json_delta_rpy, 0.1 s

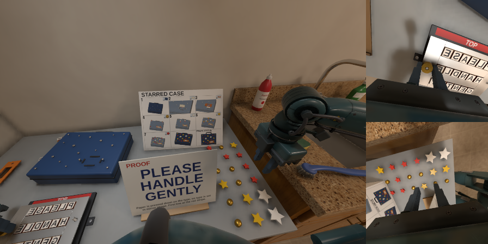R 302 -291 194, 0 0 -100, -100 1 0, 35. L 296 499 55, 0 0 -100, 8 -100 0, 26. Base. Camera 114 -14 541, 77 -12 -62, -16 -99 0

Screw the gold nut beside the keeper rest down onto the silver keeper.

{"left": {"grip": 0.13}}
